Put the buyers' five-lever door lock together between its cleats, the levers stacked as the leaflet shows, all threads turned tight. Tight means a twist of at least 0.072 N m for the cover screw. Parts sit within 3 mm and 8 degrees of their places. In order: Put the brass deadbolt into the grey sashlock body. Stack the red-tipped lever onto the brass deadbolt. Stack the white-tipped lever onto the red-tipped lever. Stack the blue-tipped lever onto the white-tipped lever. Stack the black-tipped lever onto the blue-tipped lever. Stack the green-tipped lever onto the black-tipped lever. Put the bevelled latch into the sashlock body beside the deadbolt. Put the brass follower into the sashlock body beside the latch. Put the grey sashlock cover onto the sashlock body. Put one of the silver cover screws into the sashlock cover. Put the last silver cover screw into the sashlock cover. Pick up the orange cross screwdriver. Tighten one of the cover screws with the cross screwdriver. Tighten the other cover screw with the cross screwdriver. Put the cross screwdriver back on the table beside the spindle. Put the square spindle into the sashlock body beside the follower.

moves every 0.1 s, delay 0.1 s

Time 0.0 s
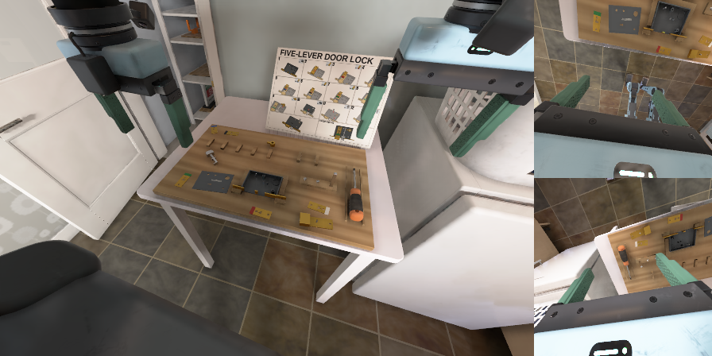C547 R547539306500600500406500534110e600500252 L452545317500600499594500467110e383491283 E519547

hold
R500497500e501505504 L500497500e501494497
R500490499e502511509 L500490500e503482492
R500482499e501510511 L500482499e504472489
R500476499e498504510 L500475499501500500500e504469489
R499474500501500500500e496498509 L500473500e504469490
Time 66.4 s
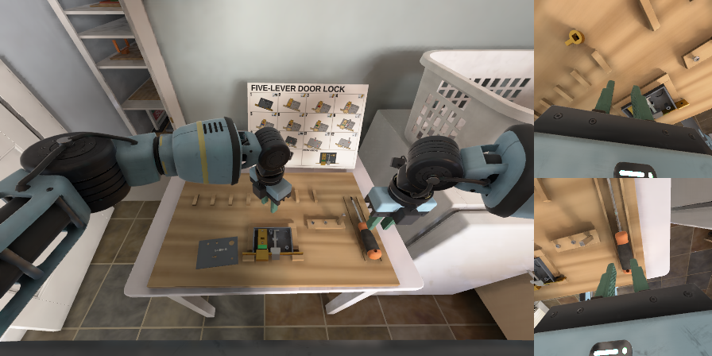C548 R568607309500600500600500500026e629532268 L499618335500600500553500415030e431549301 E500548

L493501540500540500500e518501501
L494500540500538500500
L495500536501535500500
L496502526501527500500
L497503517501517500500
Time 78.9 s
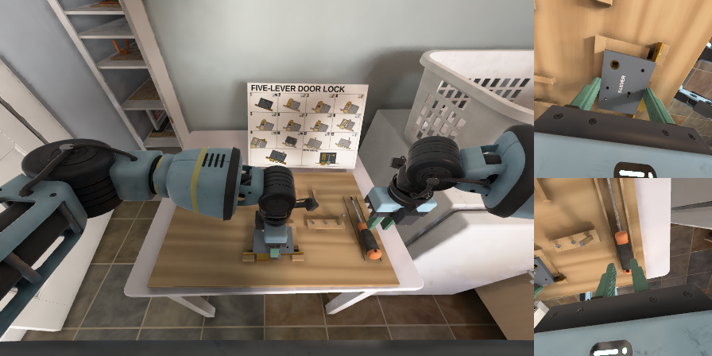C548 R568607309500600500600500500026e629532268 L503624307500600500500500400076e428552300 E500548

R491496503500476500500 L500493500
R487499504500465500500e491495512 L499485500
R483501505500458500500 L493485500
R481500506500454500500 L485489500e484490499
R481500506500452500500 L472492500e473490497
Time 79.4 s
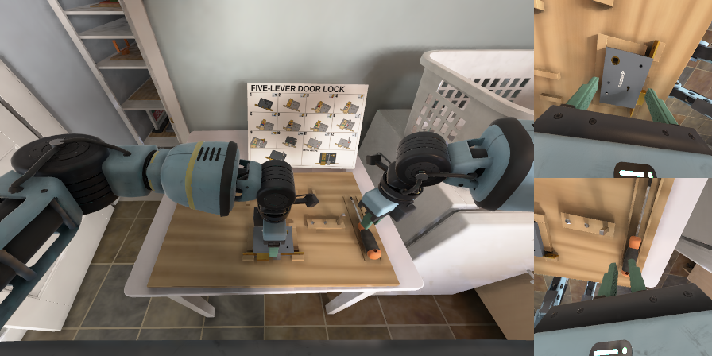C548 R562606311500600500587500549020e625531272 L501619307500600500500500400083e426549300 E500548

R481500506500452501500 L459493500e460491493
R481500506500452501500 L450492500e451493488
R481499507500451500500 L447492500e449492484
R481500506500451500500 L445492500e450490480
R482500506500452500500 L445492500
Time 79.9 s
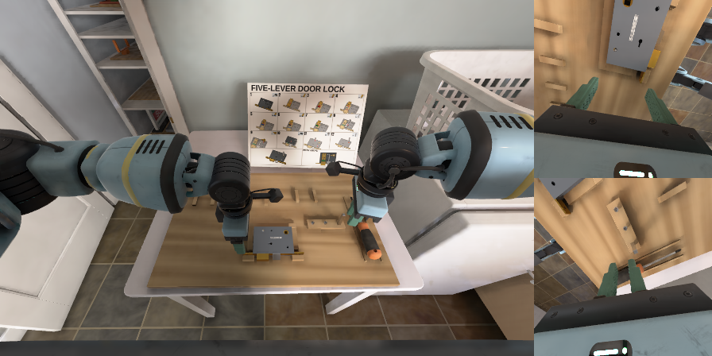C548 R552606314500600500516500599020e617530280 L480615306500600500500500400083e405545295 E500548

R482500506500452500500 L445491500
R481500506500452500500e485501512 L446492500
R481500506500452501500e485500511 L449492500
R481500506500452501500e484500511 L453493500
R482500506500451500500e483501511 L464494500
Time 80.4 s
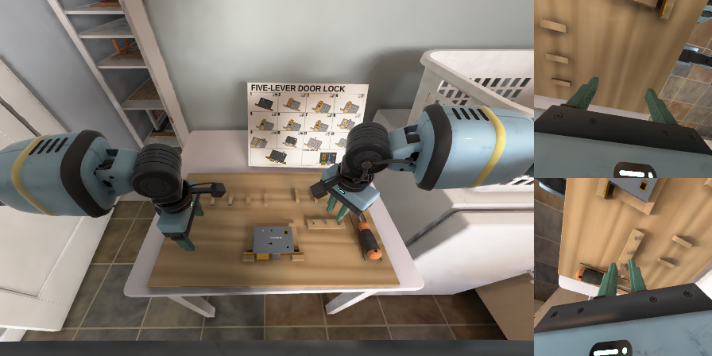C548 R542606317500600500432500574020e609531287 L450610306500600500500500400083e379541279 E500548

R483501506500453500500e484501510 L475497500
R485504506500461500500 L485498500
R489511504500471500500 L491499500
R494517502501483500500 L496498500
R498523501501493501500
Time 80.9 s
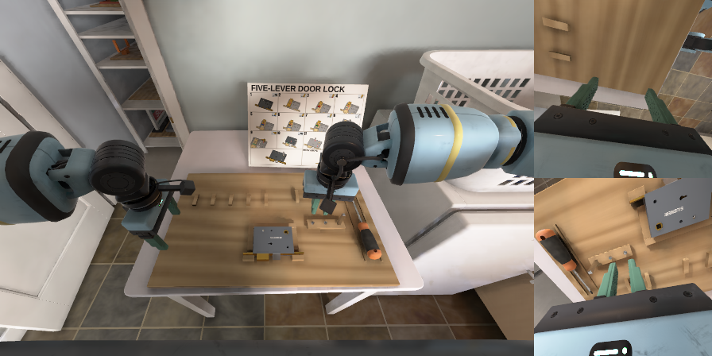C548 R533608320501600500400501506020e601533292 L438608306500600499500499400083e371540270 E500548

R499524500500498500500 L500500500
R500522500500499500500
R500516500
R500510500
hold
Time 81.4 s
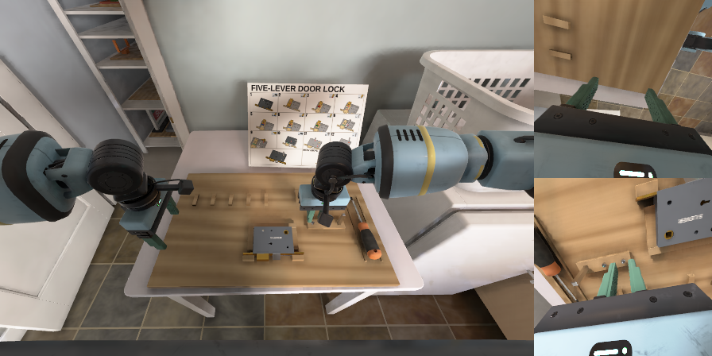C548 R533620321500600500400500499020e599539293 L437608306500600499500499400083e371540270 E500548

R500501500
R500500500
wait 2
R500503500
R500507500
R500508500
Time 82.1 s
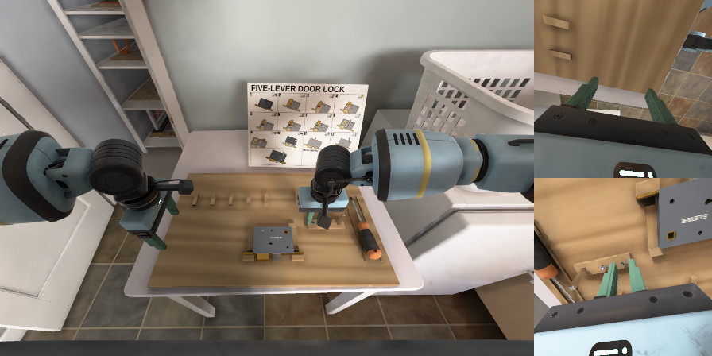C548 R532622321500600500400500499020e599540293 L437608306500600500500500400083e371540270 E500548

R501507500
hold
R500502500
R500500501500500500480
hold
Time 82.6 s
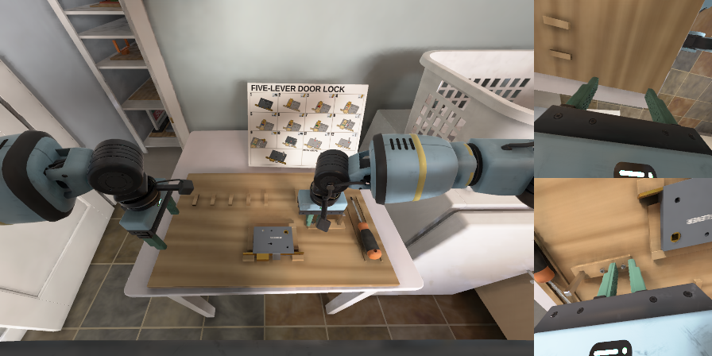C548 R533624321500600500400500499020e599541293 L437608306500600499500499400083e371540270 E500548

R500500500
hold
hold
hold
R500493500e500493500
R499486500e500489500
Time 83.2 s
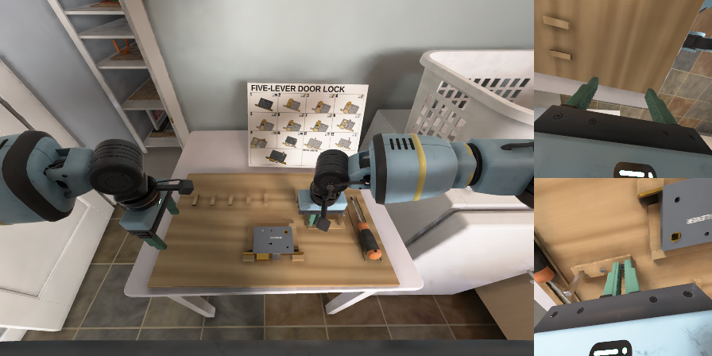C548 R533624321500600500400500499008e599542293 L437608306500600499500499400083e371540270 E500548

R497482500500498500500
R494482498499493500500
R482488496499481500500
R469495494500469500500
R460499491500460500500
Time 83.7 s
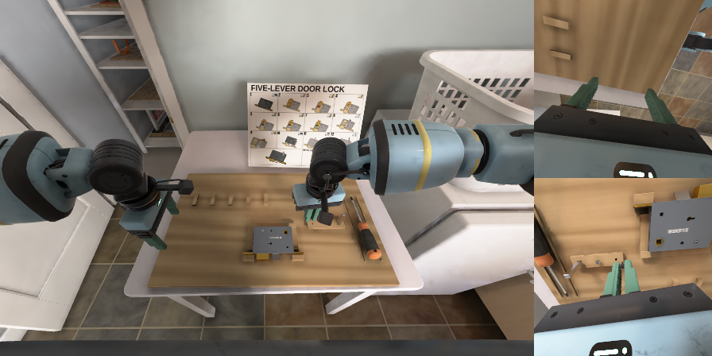C548 R525616319500600500404500473008e594537296 L437608306500600499500499400083e370540270 E500548

R457500490500456500500e464500513
R457500490500456501500e464500511
R461500491501459501500e465502509
R470501493501469501500e473503506
R481502496500480500500
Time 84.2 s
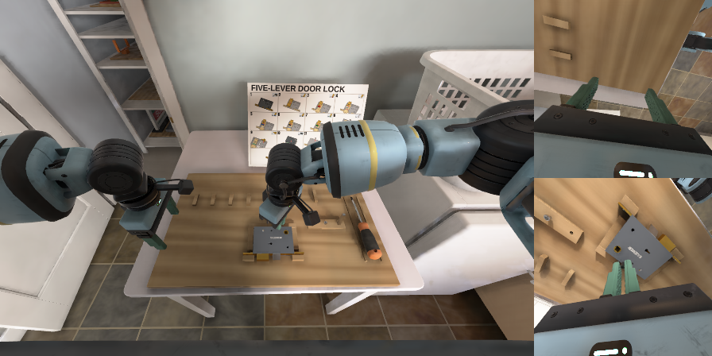C548 R504616314500600500448500415008e576537301 L437608306500600499500499400083e371540270 E500548

R490503498500489500500
R496505499
R499504500500499500500
hold
hold
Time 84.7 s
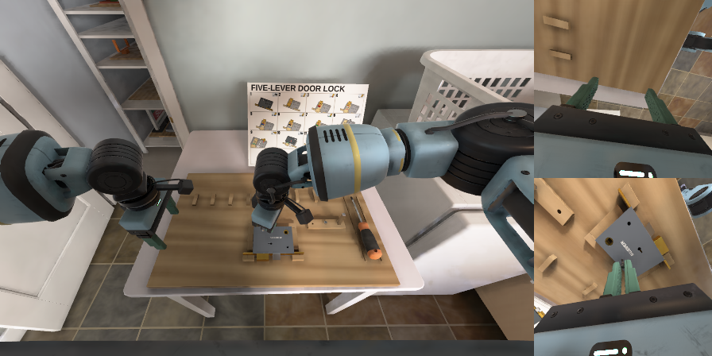C548 R501617314500600500457500410008e573539301 L437608306500600500500500400083e371540270 E500548

R502500500
hold
R502500500
hold
hold
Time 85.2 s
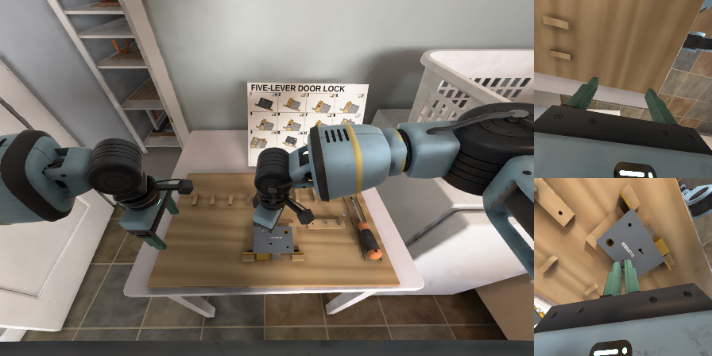C548 R502617314500600500457500410008e574539301 L437608306500600499500499400083e371540270 E500548

hold
R499502500
R499505500
R500507500
R500507500
R500505500
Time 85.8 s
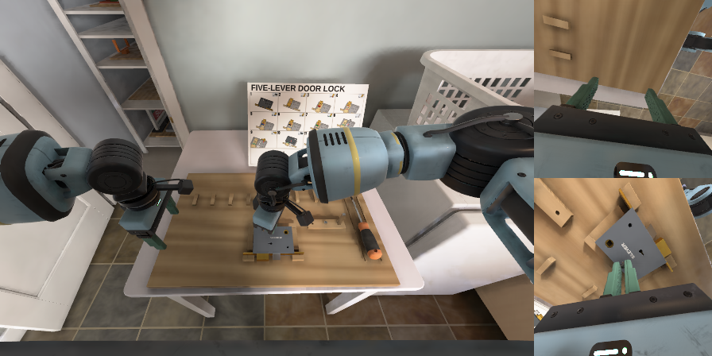C548 R502620314500600500457500410008e573540301 L437608306500600499500499400083e371540270 E500548

hold
hold
hold
R500502500
R500504500500504501500
R500504500500522500500
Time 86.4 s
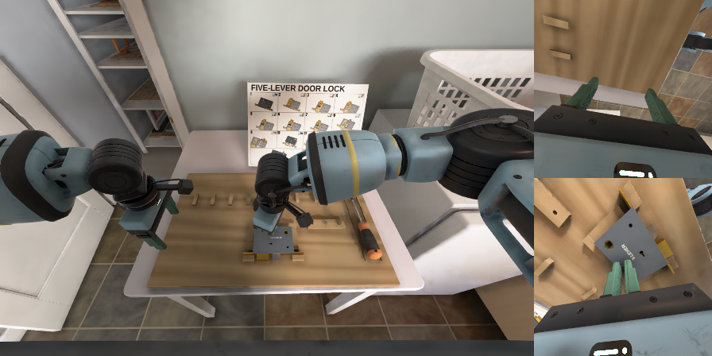C548 R502621314500600500456500410008e573541301 L437608306500600500500500400083e371540270 E500548

R500502500500542500500
R500502500499552500500
R500502500499554500500e499500500
R500502500499554500500
R500502500500554500500
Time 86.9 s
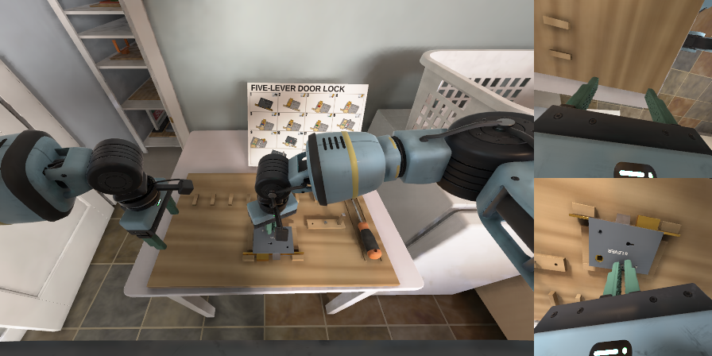C548 R502621314500600500405500470008e573542301 L437608306500600500500500400083e371540270 E500548

R500502500500555500500
R500502500500555500500
R500502500499554500500e500501500
R500502500499554500500
R500502500500555499500
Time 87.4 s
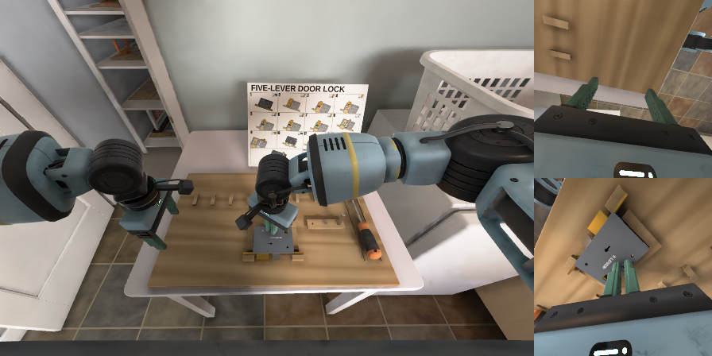C548 R502622314499600500423500564008e574543301 L437608306500600500500500400083e371540270 E500548

R500502500500555499500
R500502500500554500500
R500502500499554500500e500501500
R500502500499554500500
R500502500500555500500
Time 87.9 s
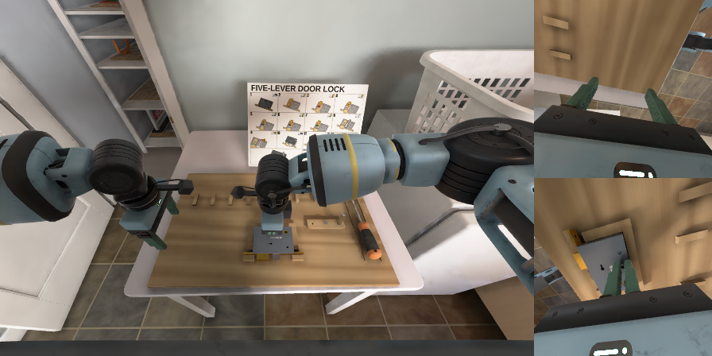C548 R502622314500600499513501599008e574544301 L437608306500600500500500400083e371540270 E500548

R500502500500555500500
R500502499500554500500
R500502499499554499500
R500502499499554500500e500501500
R500502499499554500500
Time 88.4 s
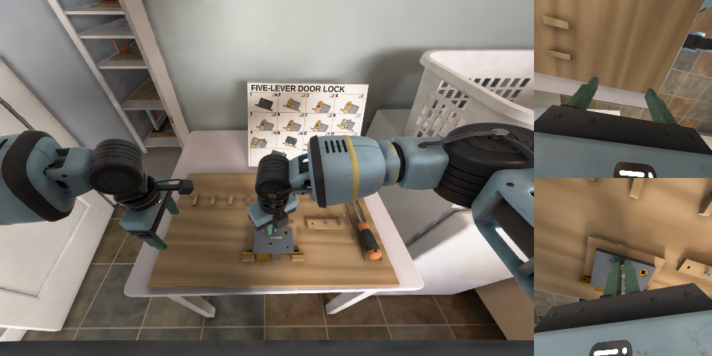C548 R502622314500600500595500533008e575545301 L437608306500600499500499400083e371540270 E500548

R500502499500553500500
R500502499499544499500
R500502499499531499500
R500502499500517500500
R500502499500506500500
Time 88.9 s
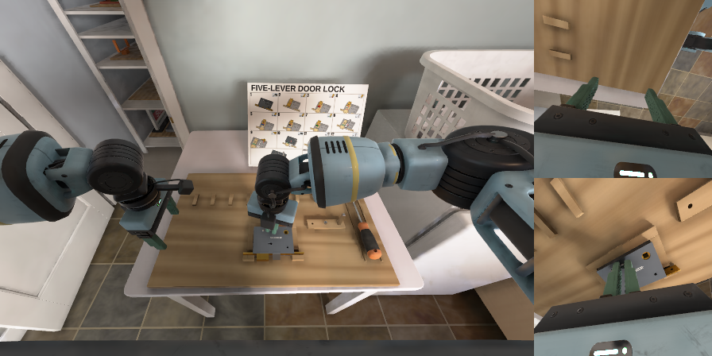C548 R502622314500600500594500466008e575547301 L437608306500600499500499400083e371540270 E500548

hold
hold
R500502499499500500510
R500502499499500500508
hold
hold
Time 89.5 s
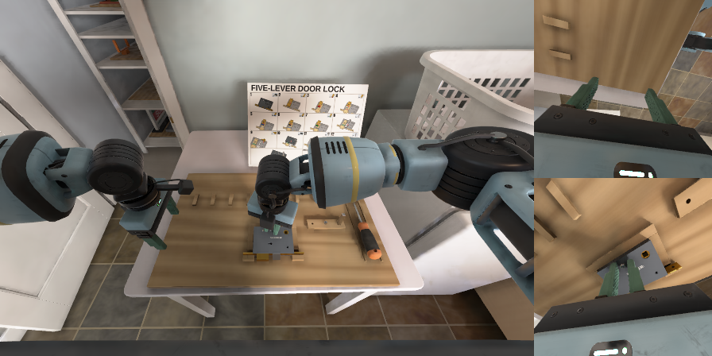C548 R502622314500600499594500465018e575547301 L437608306500600499500499400083e371540270 E500548

R500495500
R500487500
R501478501
R501471501501499500500
R503473500500492500500
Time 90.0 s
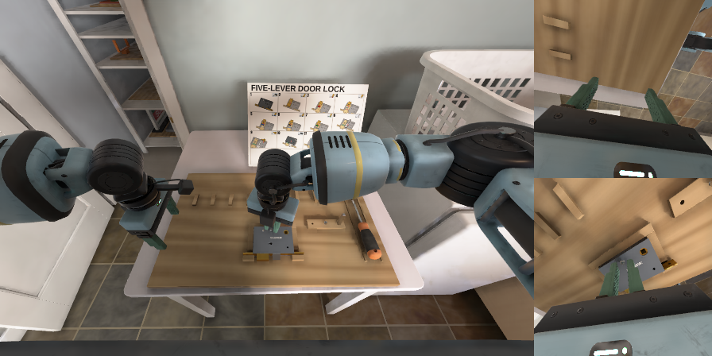C548 R502615314500600500594500465016e576542301 L437608306500600499500499400083e371540270 E500548

R507482501500482500500e506486499
R512492502500470500504
R517498503500459500500
R519500504500453500500
R519500503500452500500
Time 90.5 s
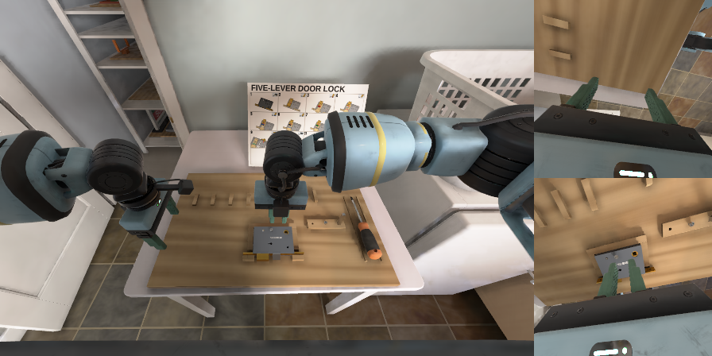C548 R507608315500600500600500507020e581539300 L437608306500600499500499400083e371540270 E500548

R519500503500452500500
R520500504500451500500e518497494
R520500503500451500500e517496494
R519500503500451500500e516497494
R519501503500452500500e515499494
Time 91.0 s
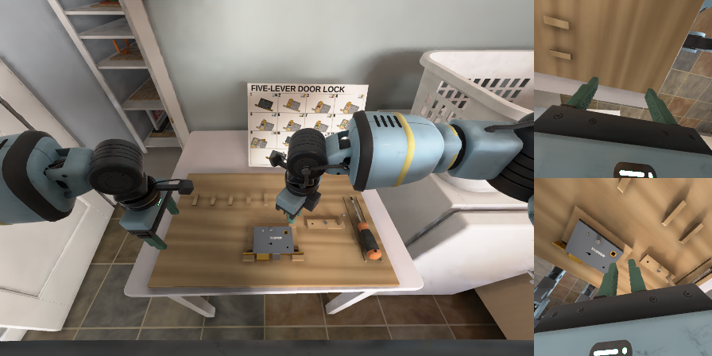C548 R519609317500600500548500588020e592538296 L437608306500600500500500400083e371540270 E500548

R519500504500452501500e517498493
R520500503500451501500
R520500503500451500500
R519500504501451500500
R519501503500452500500
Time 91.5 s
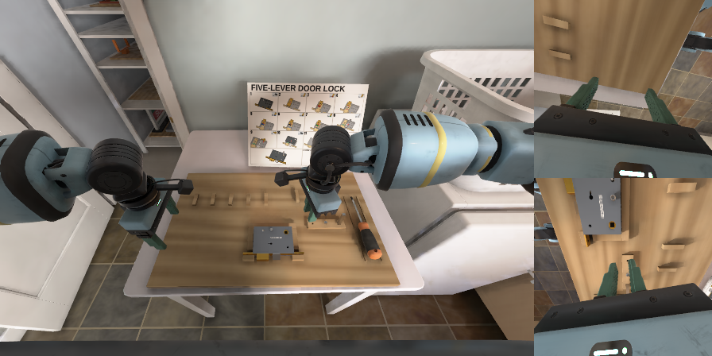C548 R528608318500600500469500595020e599537293 L437608306500600499500499400083e370540270 E500548

R519500503500452500500e514497492
R519500503500451500500e513496492
R519501503500453500500e513499492
R518503503500456500500e512502492
R514507503500466500500e509503494
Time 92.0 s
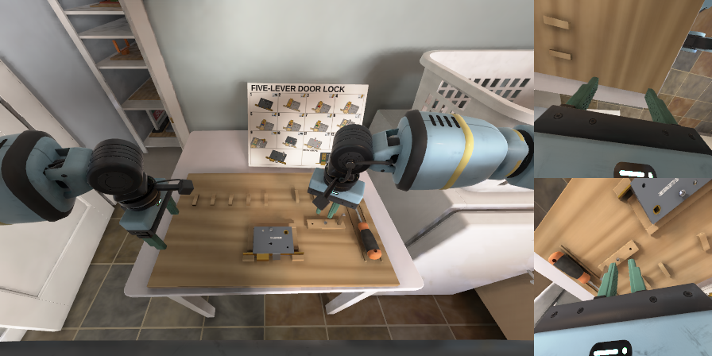C548 R539609320500600499404500528020e608538288 L437608306500600499500499400083e371540270 E500548

R508514502500479500500e503505498
R504521500500490500500
R501522500501496500500
R500519500
R499514500
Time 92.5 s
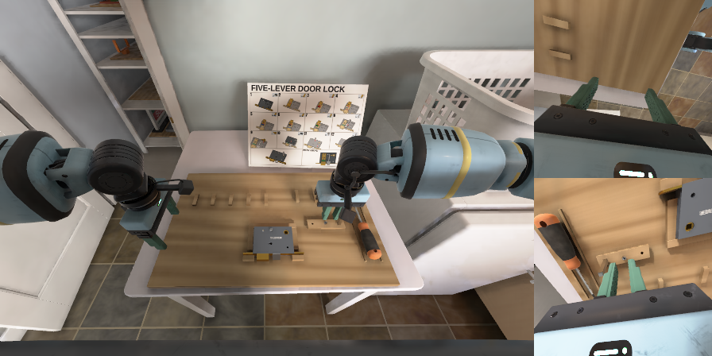C548 R543617321500600500400500500020e609541287 L437608306500600499500499400083e371540270 E500548

R500507500
hold
R500500500
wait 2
R499503501
R498506501
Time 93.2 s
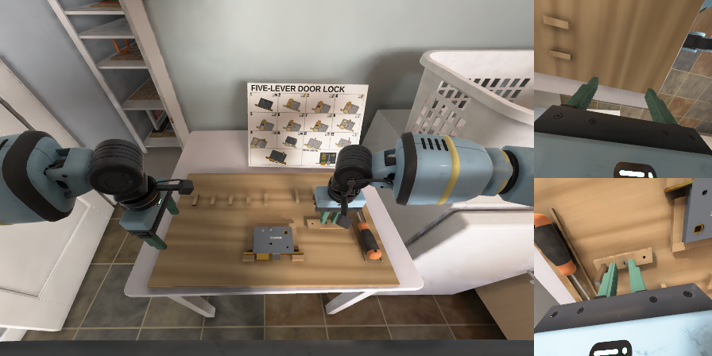C548 R542621321500600500400500500020e608543288 L437608306500600500500500400083e371540270 E500548

R499508501
R500507500
R500505500
hold
hold
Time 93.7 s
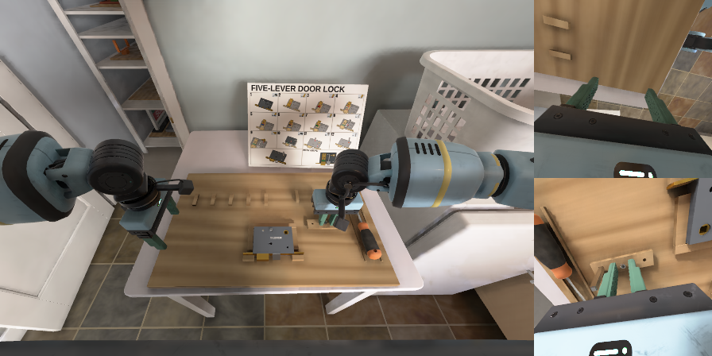C548 R542624321500600500400500500020e607545288 L437608306500600499500499400083e371540270 E500548

R500500500499500500480
hold
hold
hold
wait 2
R500493500
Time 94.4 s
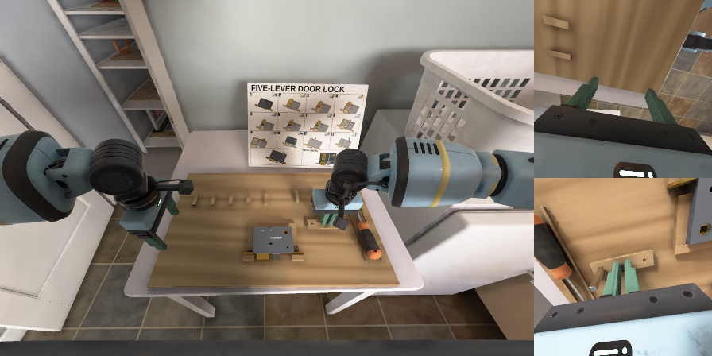C548 R542624321500600499400500500008e607545288 L437608306500600499500499400083e371540270 E500548

R500485500
R500475500
R500470499500499500500
R498470499500497500500
R494474496500493500500e498484501
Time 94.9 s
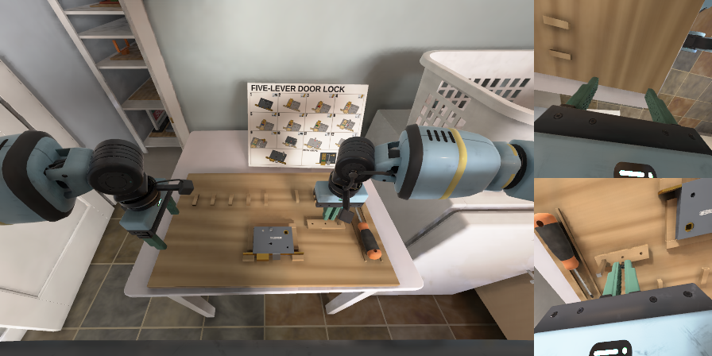C548 R542615321500600500400500499008e609541288 L437608306500600499500499400083e371540270 E500548

R483484489500480500500
R472493483500467500500
R464499478500458500500
R461500476500454500500e473498515
R460500475500453500500e471498515
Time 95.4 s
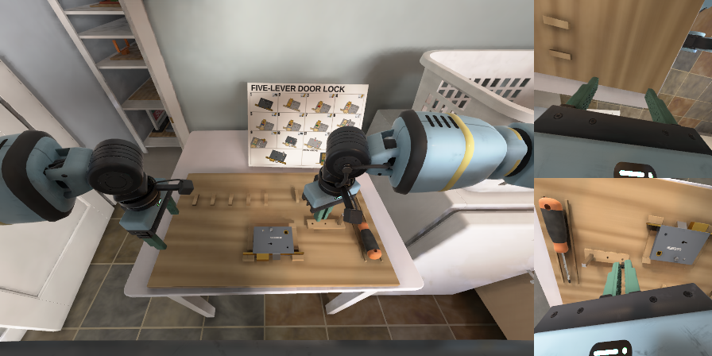C548 R529607313500600500415500448008e599536293 L437608306500600499500499400083e371540270 E500548

R462500476500455501500e471499513
R470504481500464501500
R480507488500476500500
R490512492500487500500
R495514496500493500500
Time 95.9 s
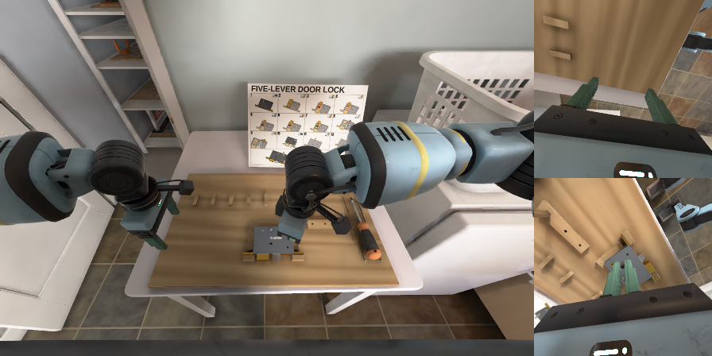C548 R514609303500600500462500408008e589538298 L437609306500600499500499400083e371540270 E500548

R498516499
R499516500
R500513500
R500509500
R500505500
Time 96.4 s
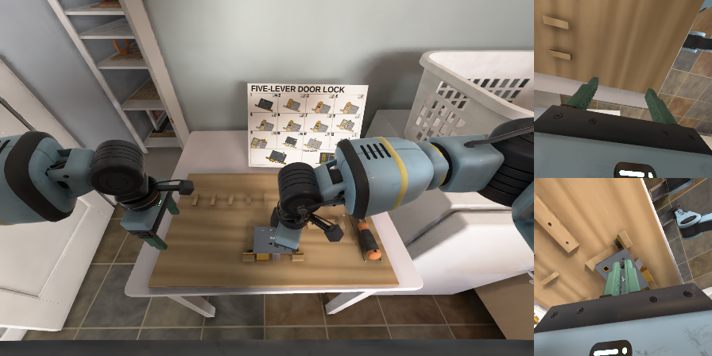C548 R512617302500600499468500405008e586542298 L437609306500600499500499400083e371540270 E500548

hold
hold
R500502499
R501505499
R501507499
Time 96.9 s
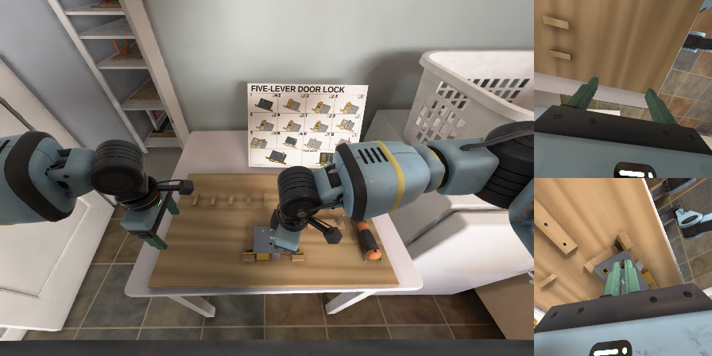C548 R512619302500600500468500405008e586543298 L437609306500600500500500400083e371540270 E500548

R500507500
R500505500
R500502500
hold
hold
R500502500
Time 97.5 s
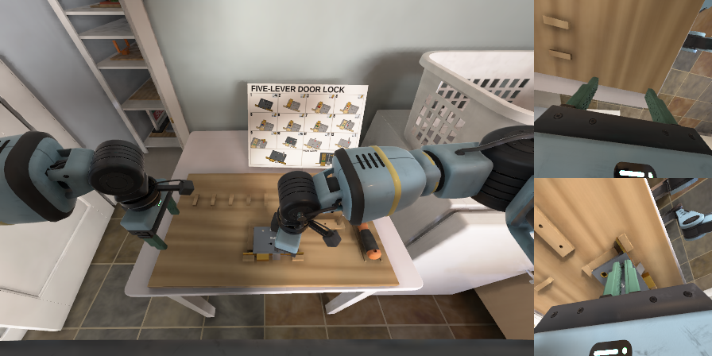C548 R513621302500600500468500405008e586545298 L437609306500600499500499400083e371540270 E500548

R500505500500503500500
R500504500500521500500
R500501500500541500500
R500501500500551500500e501503500
R500501500500553500500
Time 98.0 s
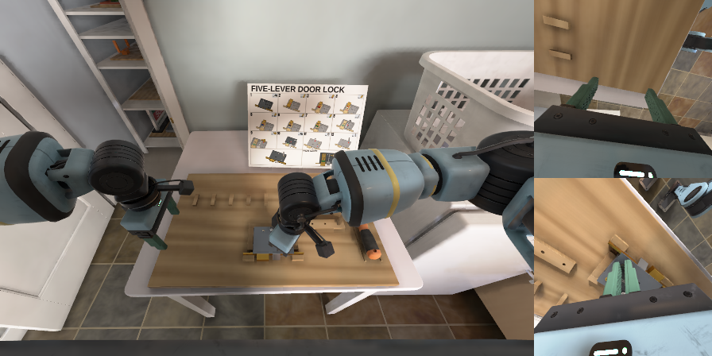C548 R512622302500600500426500433008e586546298 L437609306500600499500499400083e371540270 E500548

R500501500500553500500
R500501500500553500500
R500501500499553500500
R500501500499554500500
R500501500500554500500e501506499
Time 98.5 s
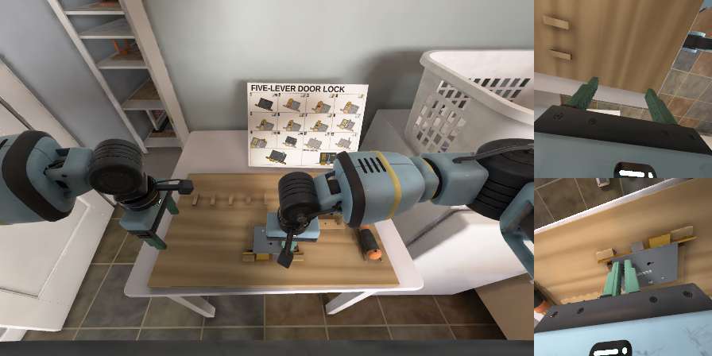C548 R513622302500600499401500514008e587549298 L437608306500600500500500400083e371540270 E500548

R500501500500553500500
R500501500500553500500
R500501500500553500500
R500501500499553500500
R500501500499553500500e499505499
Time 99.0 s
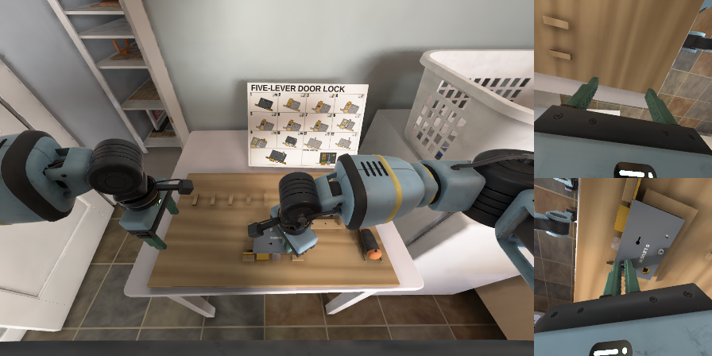C548 R513622302500600500457500590008e588553297 L437608306500600500500500400083e371540270 E500548

R500501500500553500500
R499501500500553499500
R500501500500553500500
R500501500500552500500
R500501500500552500500
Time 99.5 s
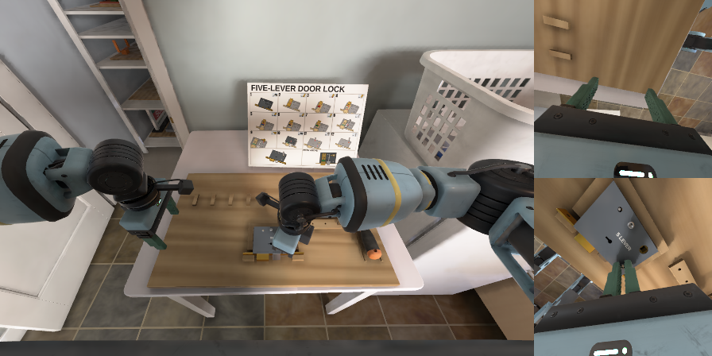C548 R513622302500600500552500585008e589557296 L437608306500600500500500400083e371540270 E500548

R500501500499553500500
R500501500499553500500e499507498
R500501500500553500500
R500501500500552499500
R500501500499551499500
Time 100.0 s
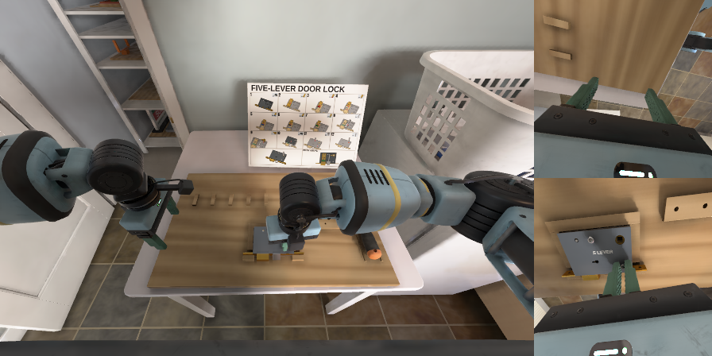C548 R513622302499600500600501504008e589562294 L437608306500600500500500400083e371540270 E500548

R500501500499542500500
R500501500500530500500
R500501500500516500500
hold
hold
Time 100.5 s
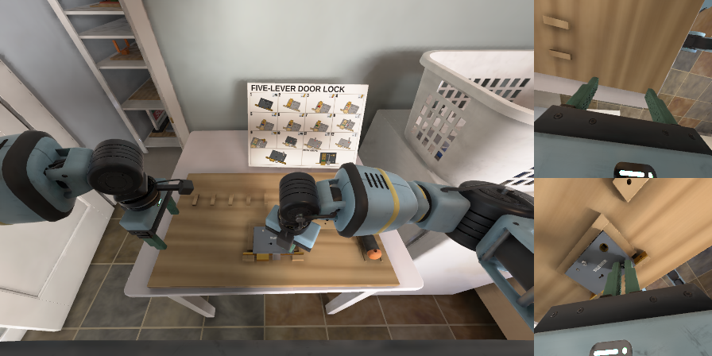C548 R512622302500600500586500450008e589567293 L437608306500600499500499400083e371540270 E500548

R500501500500500500510
R500501500500500500508
hold
hold
R500498500
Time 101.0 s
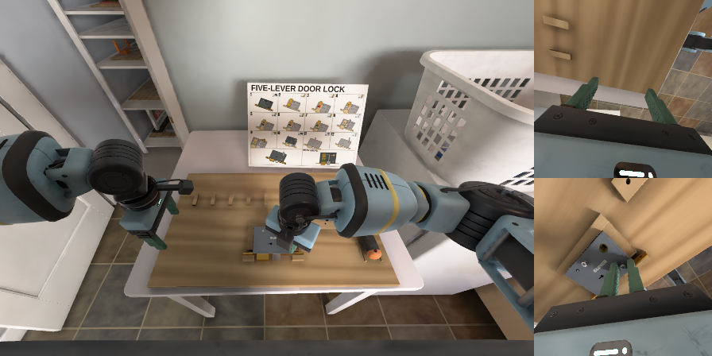C548 R512622302500600500586500449016e589567293 L437608306500600499500499400083e371540270 E500548

R500491500
R500481500
R500472500
R501468501e501482505
R508473501500498500500e507482502
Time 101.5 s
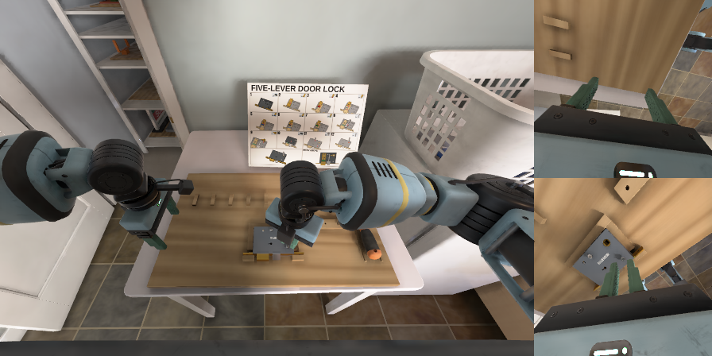C548 R512613302499600500586500449016e589564294 L437608306500600500500500400083e371540270 E500548

R518481502500495500530
R535491503500490500500
R549497505500487500500
R557500506500485500500
R559501506500484500500
